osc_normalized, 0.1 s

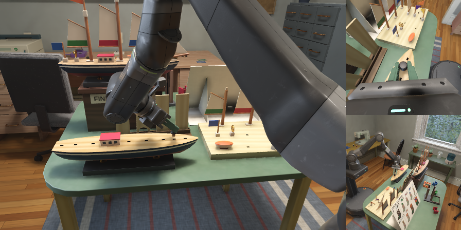R 582 163 141, 22 -68 -70, -95 -33 2, 21. Base. Camera -97 303 524, 88 -18 -44, -19 -98 2

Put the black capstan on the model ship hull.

[-0.003, -0.010, -0.023, 0.000, 0.000, 0.000, 1.00, 0.000, 0.000, 0.000]
